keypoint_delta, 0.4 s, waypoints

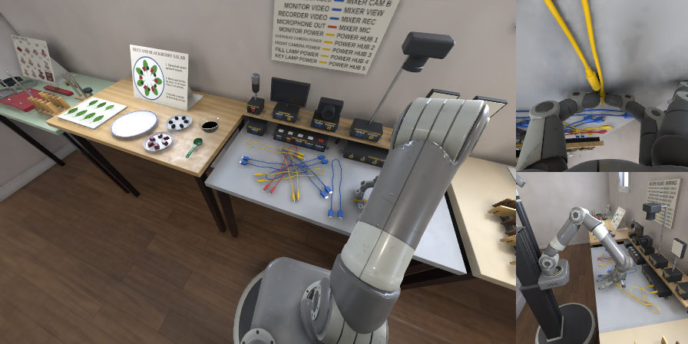R 439 695 384, -47 88 2, -21 -9 -97, 5, tips 0 -15 156, 30 125 157, 0 14 160, -30 122 159. Base. Head 16 52. Camera 701, 0 79 62, 100 0 0

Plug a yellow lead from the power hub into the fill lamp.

R500478499499498494501499504t500503499i500493506m500494497r500497502 B500500500 E500500
